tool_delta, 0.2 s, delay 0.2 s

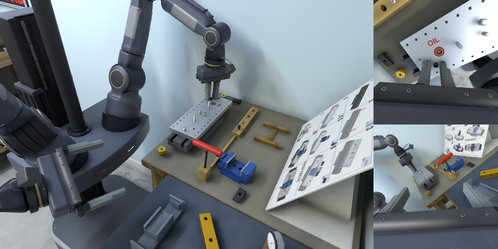R -160 398 370, 78 17 60, 50 40 -77, 110. L 99 472 799, 0 100 0, -92 0 -40, 17. Base. Camera 547, 1 60 80, 100 -2 0

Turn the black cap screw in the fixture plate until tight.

R500500500500500500500 L500500500500500394500 B500500500
